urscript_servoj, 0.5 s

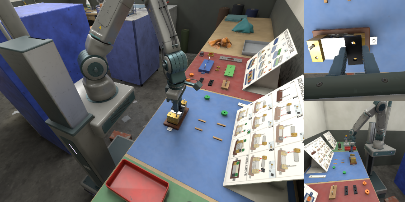R joints 36 34 -58 130 56 39 -42, 110 -389 122, 6 -8 -100, -100 4 -7, 27. Torso joints 562. Base. Camera -372 -514 588, 67 35 -66, 42 -90 -5
servoj([0.6281, 0.5967, -1.0111, 2.2724, 0.9791, 0.6870, -0.7411])
rq_move(192)
set_torso([0.562])
set_base([0.000, 0.000, 0.0000])

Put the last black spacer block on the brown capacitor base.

servoj([0.6307, 0.5707, -1.0055, 2.3323, 1.0025, 0.6445, -0.7719])
rq_move(221)
set_base([0.000, 0.000, 0.0001])
